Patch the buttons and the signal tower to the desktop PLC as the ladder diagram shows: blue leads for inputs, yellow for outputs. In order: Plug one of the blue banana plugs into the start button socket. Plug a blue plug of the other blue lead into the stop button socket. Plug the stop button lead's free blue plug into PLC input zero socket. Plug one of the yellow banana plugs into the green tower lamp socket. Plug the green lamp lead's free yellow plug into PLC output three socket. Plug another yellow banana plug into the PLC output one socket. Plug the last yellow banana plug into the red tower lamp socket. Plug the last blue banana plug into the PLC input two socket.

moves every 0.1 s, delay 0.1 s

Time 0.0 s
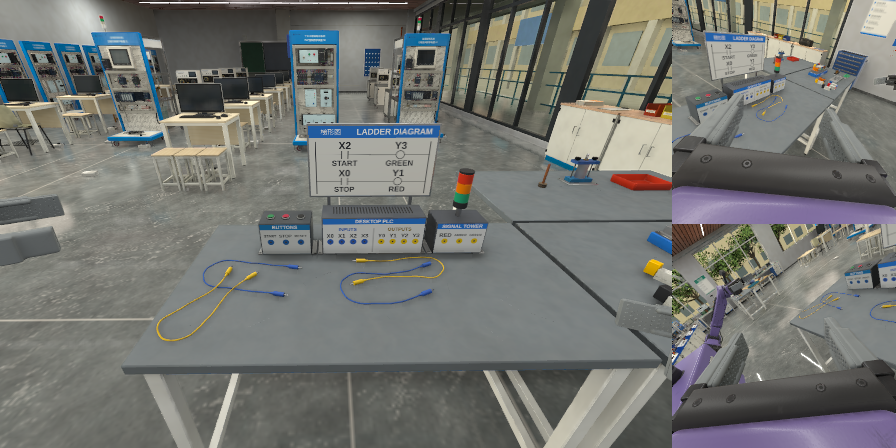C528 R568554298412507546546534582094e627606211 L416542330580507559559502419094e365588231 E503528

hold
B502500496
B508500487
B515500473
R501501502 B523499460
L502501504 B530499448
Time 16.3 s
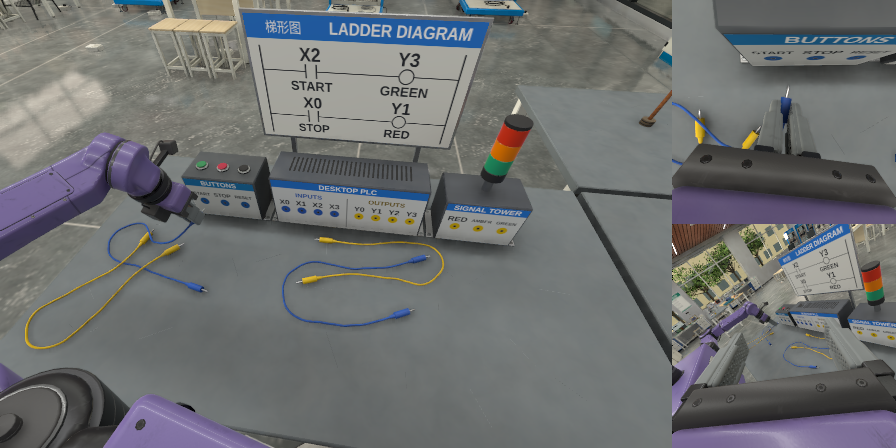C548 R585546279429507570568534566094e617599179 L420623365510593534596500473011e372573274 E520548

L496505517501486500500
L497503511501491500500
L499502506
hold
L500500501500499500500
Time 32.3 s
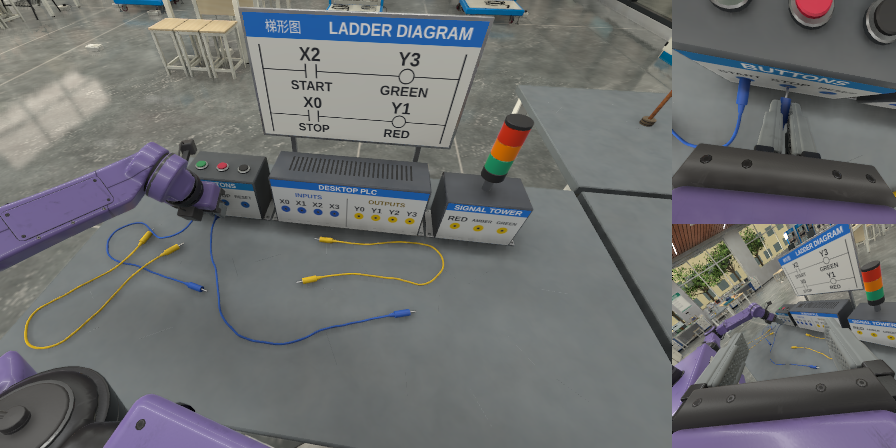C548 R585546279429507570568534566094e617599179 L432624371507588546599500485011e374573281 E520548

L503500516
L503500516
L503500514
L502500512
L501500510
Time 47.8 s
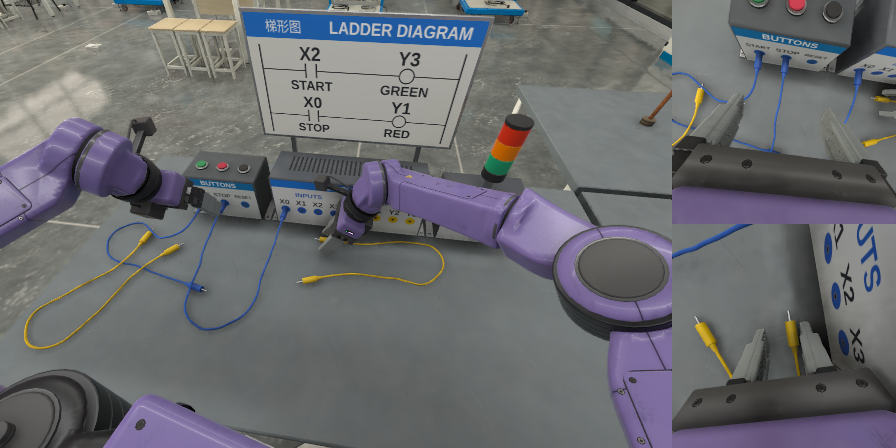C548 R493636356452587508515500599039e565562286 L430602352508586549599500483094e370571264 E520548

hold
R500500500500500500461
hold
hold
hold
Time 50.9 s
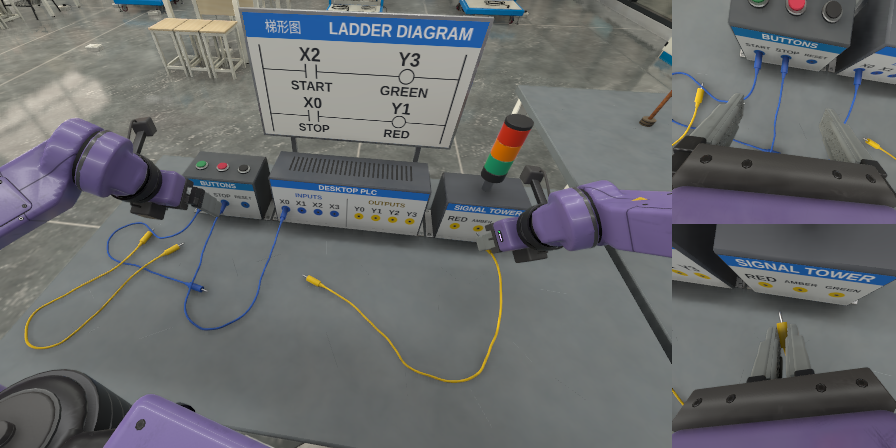C548 R576618341493587549599501513012e588518250 L430602352508586550599500483094e370571264 E520548

R531515512500520499500
R523514513500516500500
R516512511500512500500
R510507507500508500500
hold
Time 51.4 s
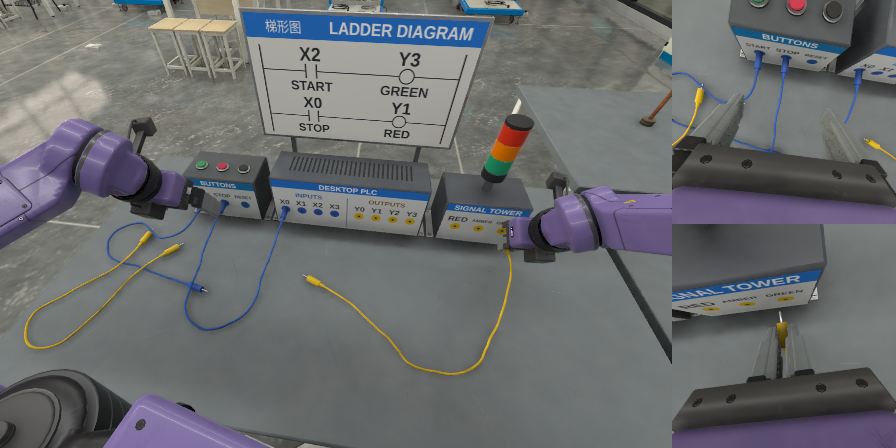C548 R587623345505587548599500489012e583520256 L430602352508586549599500483094e370571264 E520548

hold
hold
hold
R501501502
R501501505
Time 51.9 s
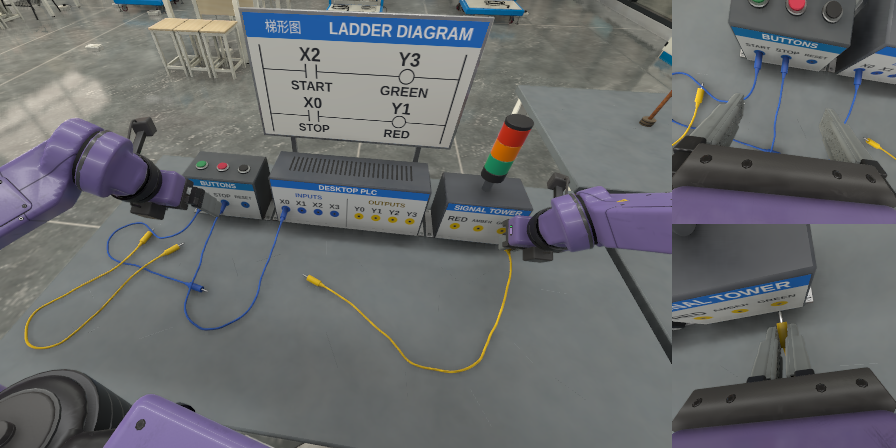C548 R588624346507587548599500486012e582520257 L430602352508586549599500483094e370571264 E520548

R502501507
R502501508
R502500509
R501500510
R502499513
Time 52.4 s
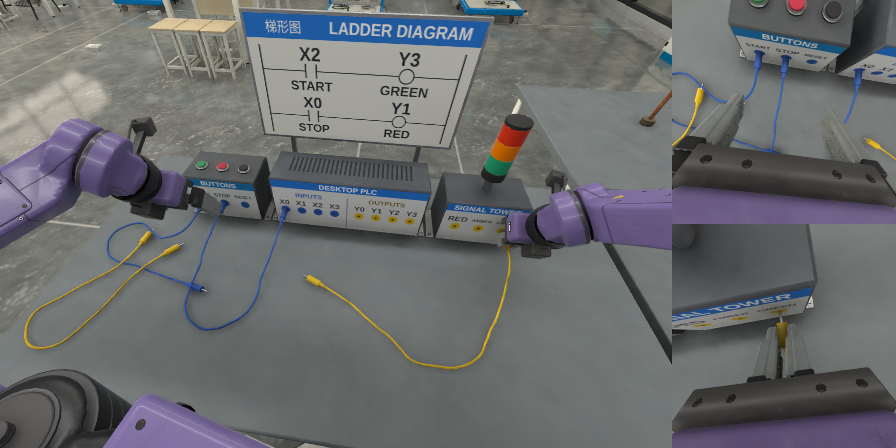C548 R588624349507587548599500486012e583522258 L430602352508586550599500483094e370571264 E520548

R502500515
R502500516
R502500515
R502500512
R502500510
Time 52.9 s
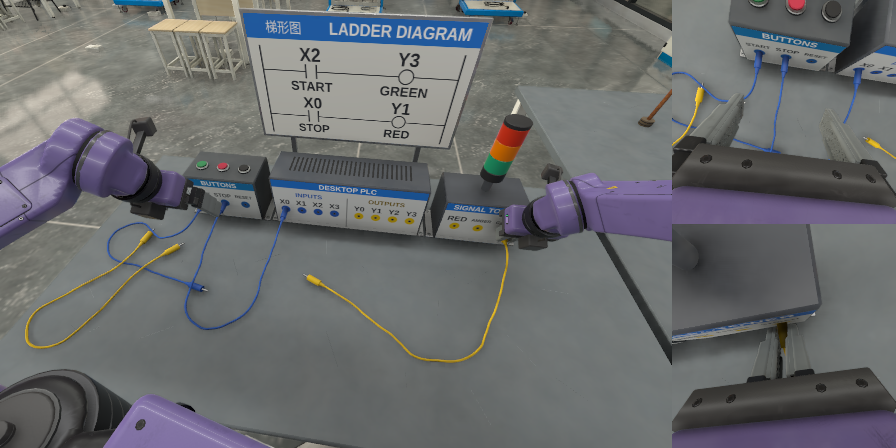C548 R589624353506588547599500486012e585525262 L430602353508586550599500483094e370571265 E520548

R502500505
R501500499
R501500498
hold
hold
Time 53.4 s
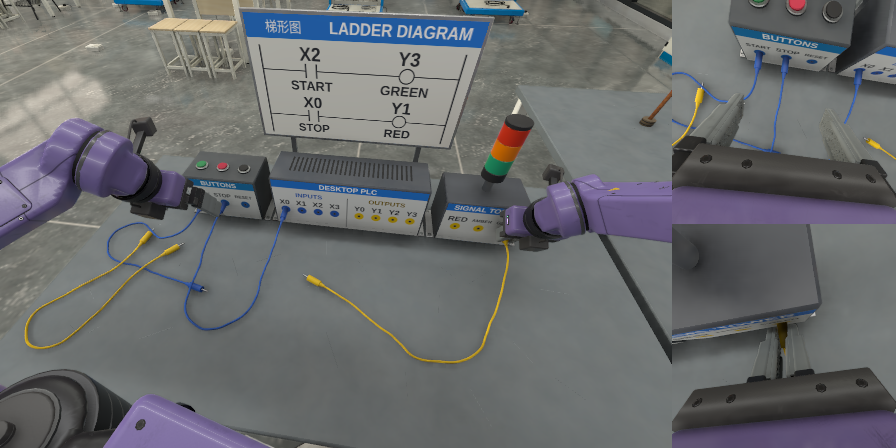C548 R589624352507588548599500486012e584524260 L430602352508587549599500483094e370571264 E520548

R500500499
hold
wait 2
R500500500500501500515
R500499500
R500494498
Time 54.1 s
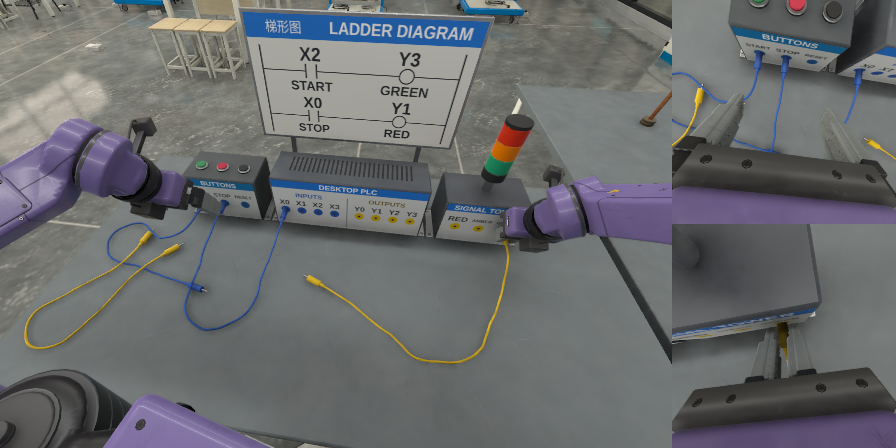C548 R588624352507587548599500486027e583523260 L430602352508586549599500483094e370571264 E520548

R498489495500500500500
R493484491500498500500
R484481487500495500500
R471482485500491500500
R457484485500487500500
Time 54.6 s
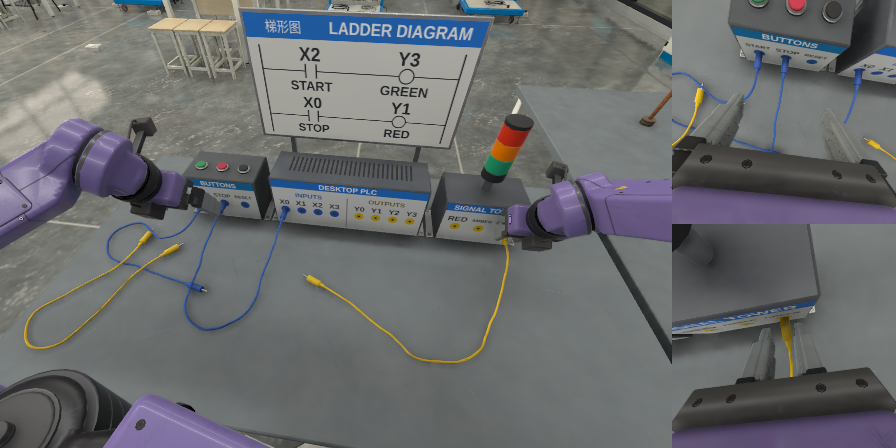C548 R586620349506587549599500488027e583520255 L430602352508587549599500483094e370571264 E520548

R444490487500482500500
R434496488500479500500
R428500489500477500500
R425501489500476500500e488498503
R424502488500476500500e488500506
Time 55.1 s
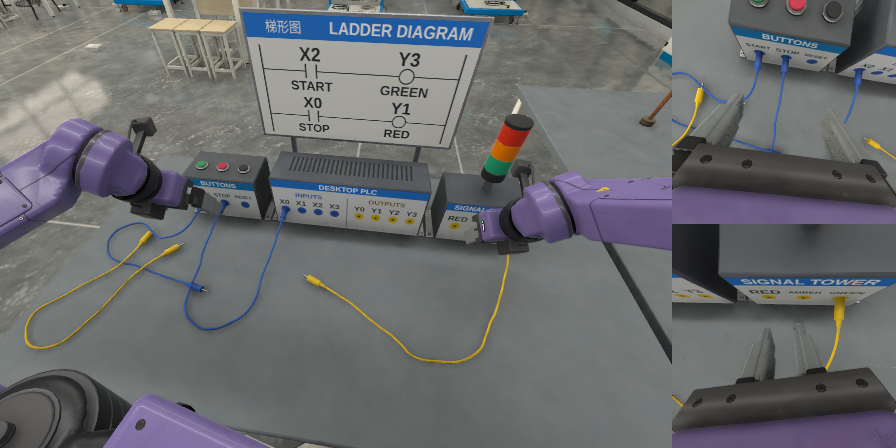C548 R563617344494587549599500513027e580517253 L430602352508587549599500483094e370571264 E520548

R423502488500476500500e488502508
R423502487500476501500e490504511
R424502488500476501500
R424502488500476501500
R424502488500476501500 L500500500
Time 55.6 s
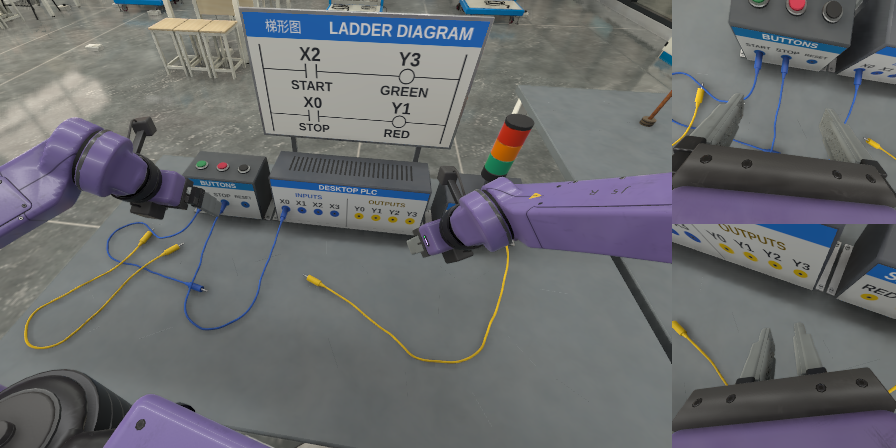C548 R534617340479587544590499543027e575518257 L430602352508586550599500483094e370571264 E520548

R424502487500476501500
R425503487500475500500
R429507488500476500500e484518524
R433512488500476501500e482521525
R442519490500478501500e483524526
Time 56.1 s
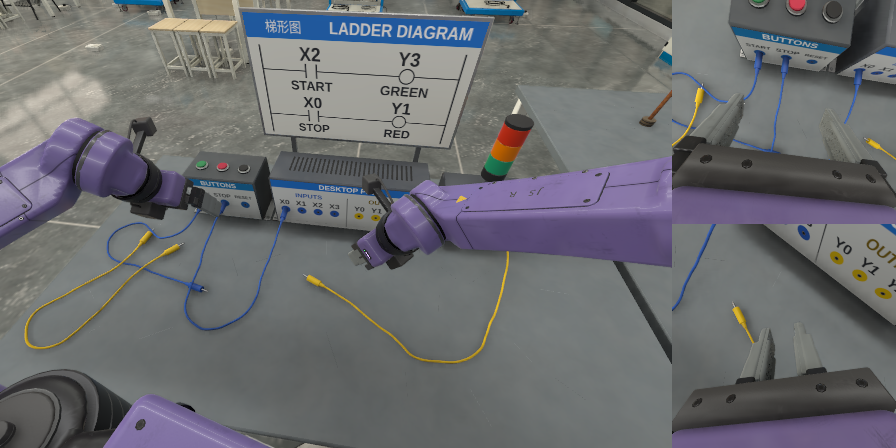C548 R505619335467587535572499570027e569524266 L430602352508586550599500483094e370571264 E520548

R451523491500481501500e486526525
R464523493500485501500e489524522
R475520495500488501500e493520517
R485513497e496513510
Re498508506
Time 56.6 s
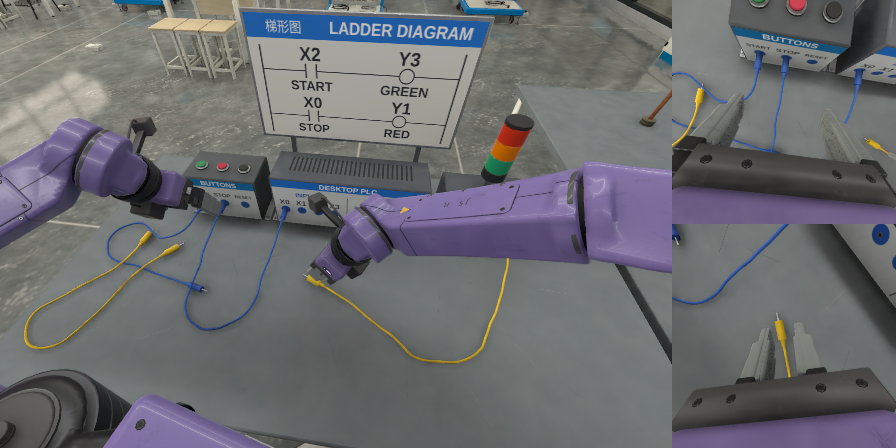C548 R489627332459587527554500584027e565532273 L430602352508586550599500483094e370571264 E520548

R497503499
hold
hold
hold
R501504500
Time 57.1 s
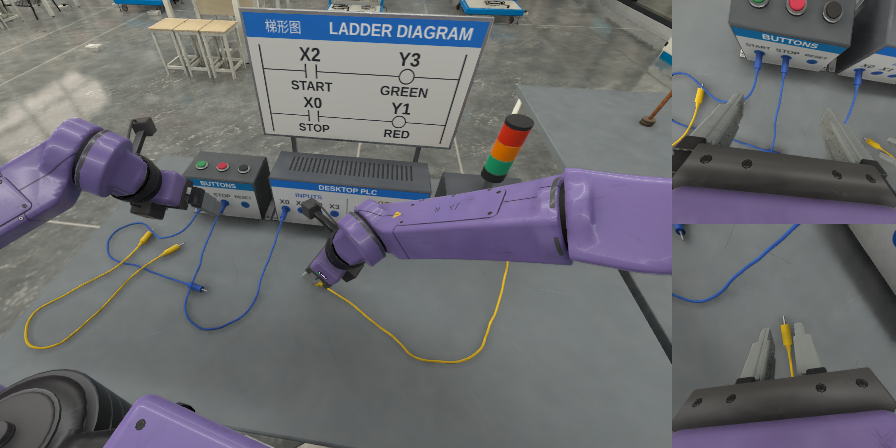C548 R487628332458587526552500585027e565533274 L430602352508586549599500483094e370571264 E520548

R501508500
R501515500
R501519500501500500500
R501520500
R500517500
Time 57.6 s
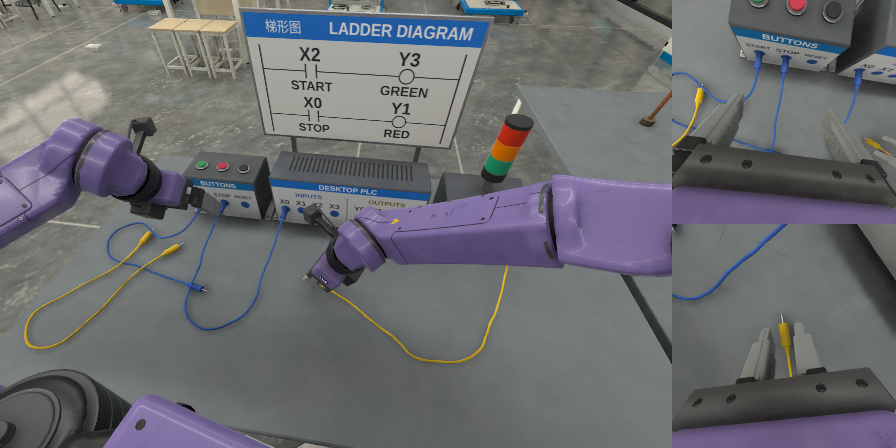C548 R488633332458587526552500585027e563535276 L430602352508586549599500483094e370571264 E520548

R500511500
hold
hold
hold
hold
R500500500500500500474
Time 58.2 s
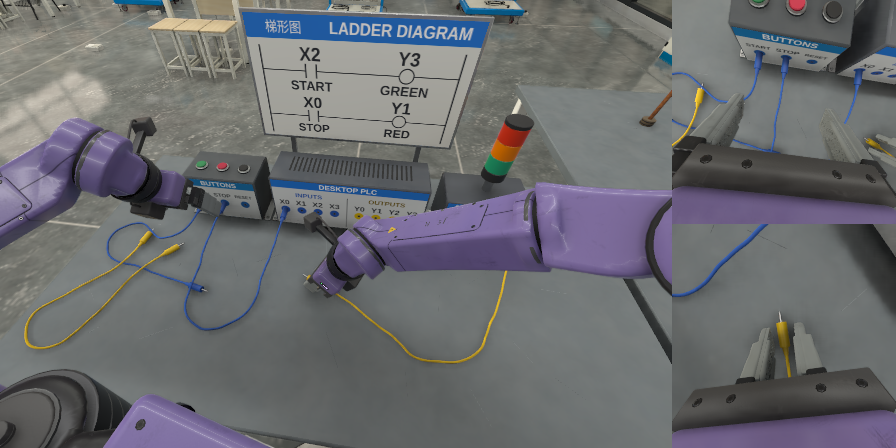C548 R488636332458587526552499585027e562536276 L430602352508586549599500483094e370571264 E520548

hold
hold
hold
R501497499
R501492499
R503483501500502500500
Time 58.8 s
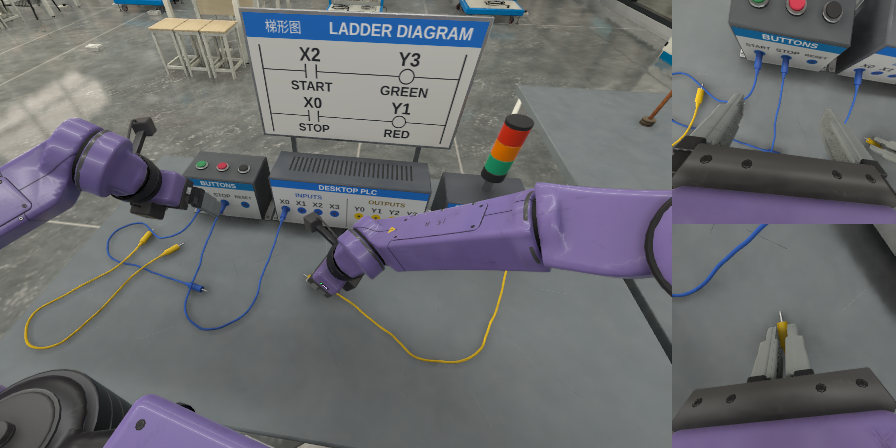C548 R488636332458587526552499585011e563536276 L430602352508586549599500483094e370571264 E520548

R507473502500505500500
R515464505500509500500
R523459507500514500500
R530460509500518500500e506469473
R536465512500522500500e501469472
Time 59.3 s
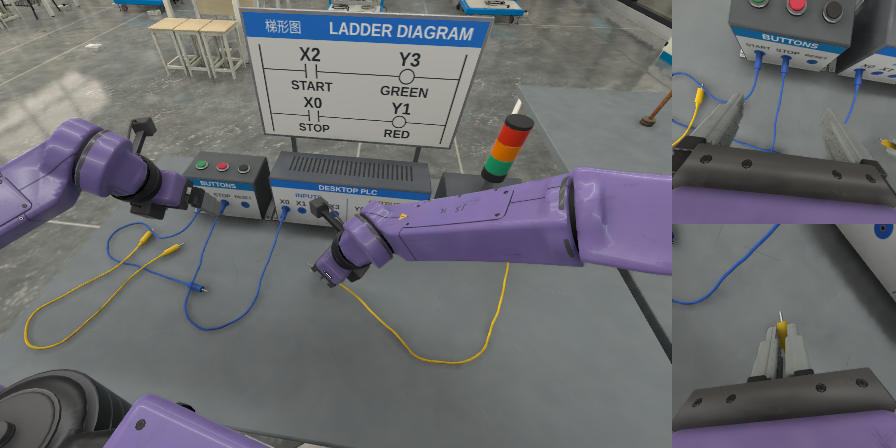C548 R492625333461587531561499579011e566528270 L430602352508586549599500483094e370571264 E520548

R540475513500525500500e496473474
R542486515500526500500e491478478
R542494515500526500500e486482482
R543499515500526500500e484486486
R543501515500527500500e486490489
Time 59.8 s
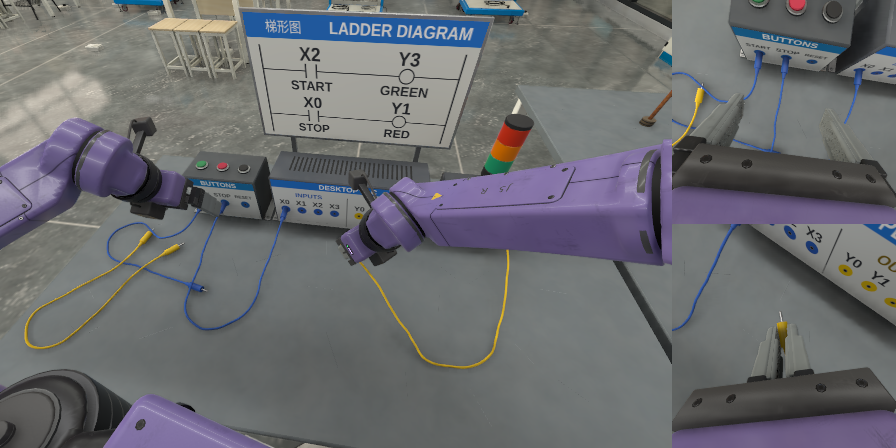C548 R508617339472587542583500556011e563519261 L430602352508586549599500483094e370571264 E520548

R543502514500527500500e487493492
R543502514500527500500e489496495
R543503515500526500500e488497497
R541505516500526500500e486500500
R539507517500525499500e485503504
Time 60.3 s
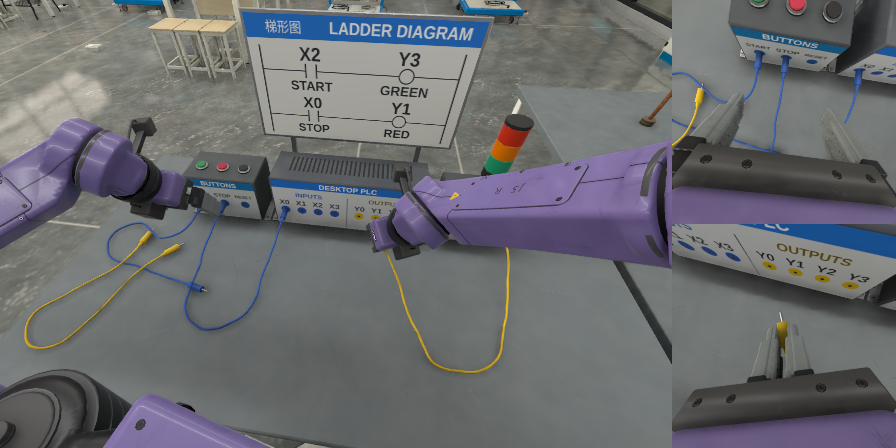C548 R524618344488587548597500523011e559517259 L430602352508586550599500483094e370571264 E520548

R535510518500524499500e487507508
R530513518500522499500e489511512
R524513517500519500500e492512513
R518512514500515500500e494511512
R512508510501510500500e496508509
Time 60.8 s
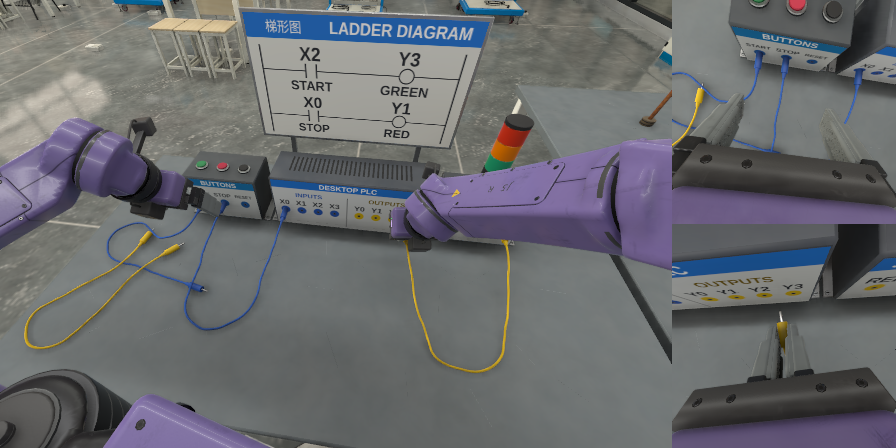C548 R536622351503587549600500493011e555521263 L430602352508586549599500483094e370571264 E520548

hold
hold
R501501501500501500500
hold
hold
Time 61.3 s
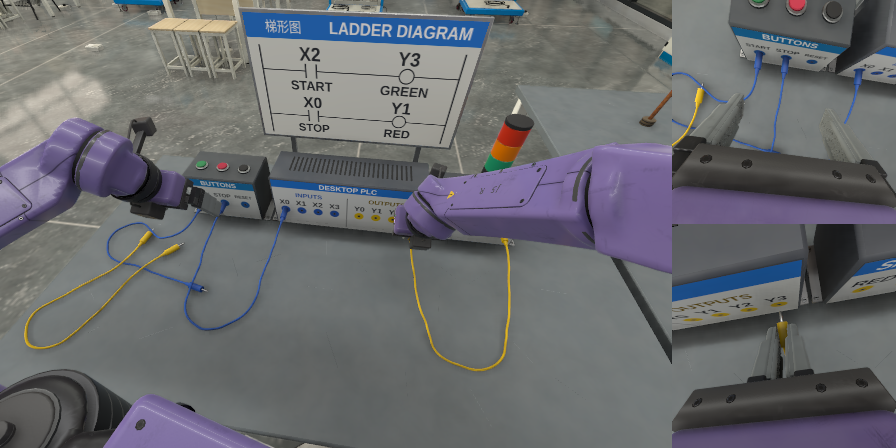C548 R539624353507587549599500486011e555522265 L430602352508586550599500483094e370571264 E520548

hold
R500500502
R500501504
R500501506
R501501508
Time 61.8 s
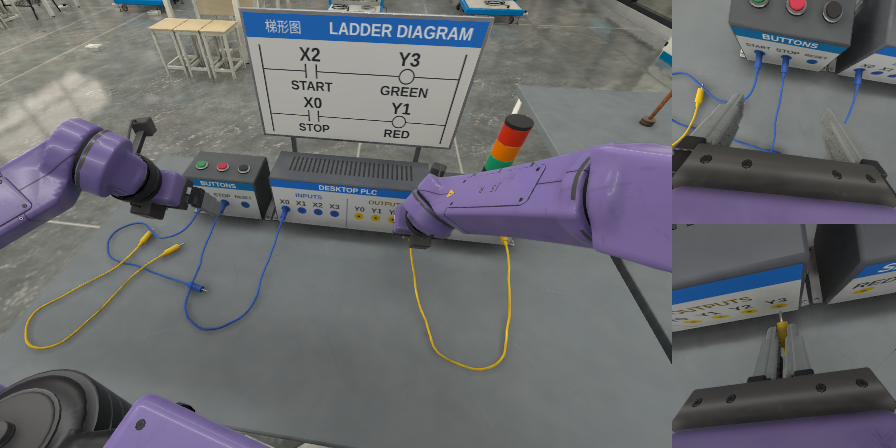C548 R539624354507587549599500486011e555523266 L430602352508586550599500483094e370571264 E520548

R501500509
R502499510
R502499512
R502499516
R502499517
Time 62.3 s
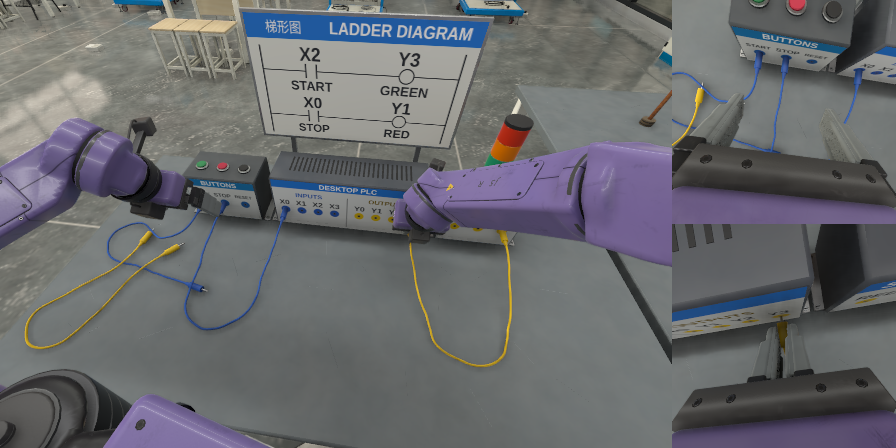C548 R539624358507587548599500486011e557525268 L430602352508586550599500483094e370571264 E520548

R502500516
R502500513
R502500511
R501500505
R500500500
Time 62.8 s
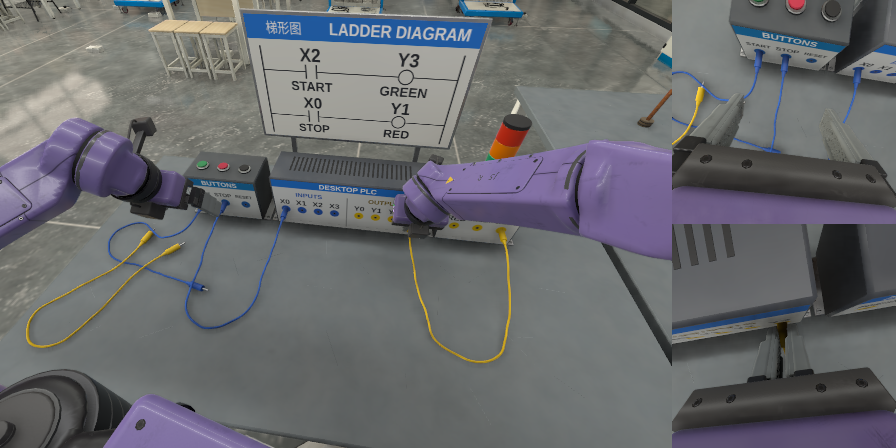C548 R539624360507588547599500486011e558527271 L430602353508586550599500483094e370571265 E520548

R500500499
hold
R500500499
hold
hold
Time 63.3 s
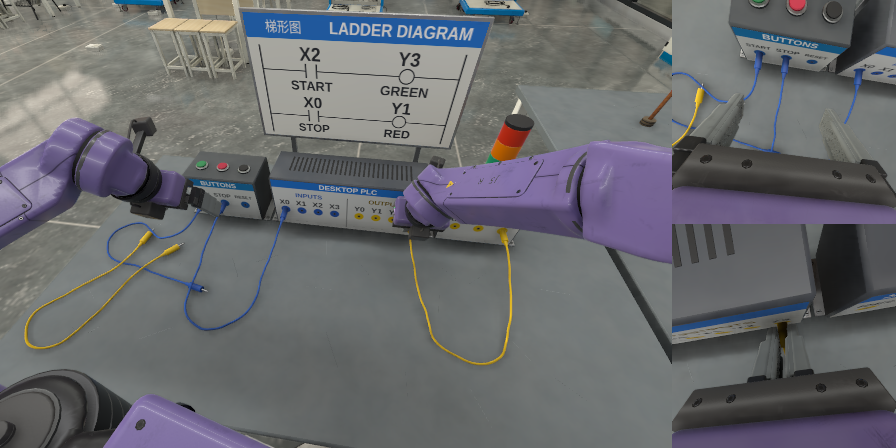C548 R539624358507587549599500486011e557526268 L430602352508586549599500483094e370571264 E520548

hold
hold
R500500500500499500515 L497502500500503500460
R500499500 L494506500500506500460
R499495498 L488511500500511500460
R500489494500500500500 L484516500499515500465
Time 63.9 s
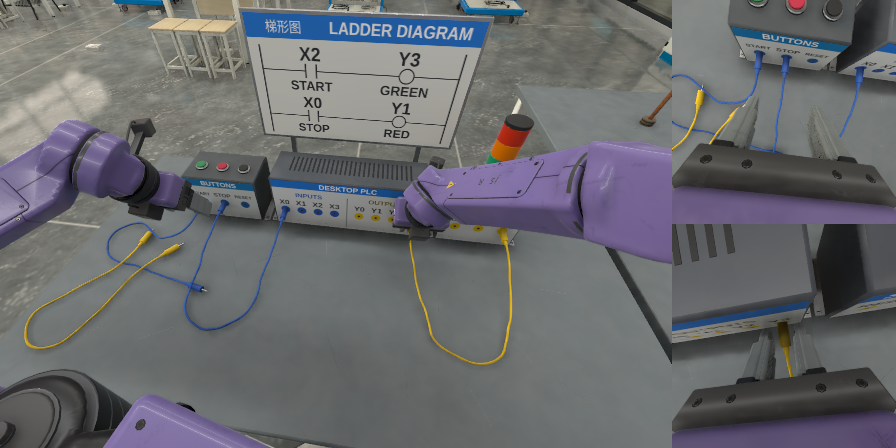C548 R539624358506587549599500487026e557525268 L428604352511587549598500478052e370571261 E520548

R503483488500501500500 L479520500499519500500
R509478481500502500500 L476523499499522500500
R519478473500503500500 L474525499499524501500
R530479466500504500500e512473467 L473527499499525501500
R541483460500505500500e515473463 L472529499499524501500
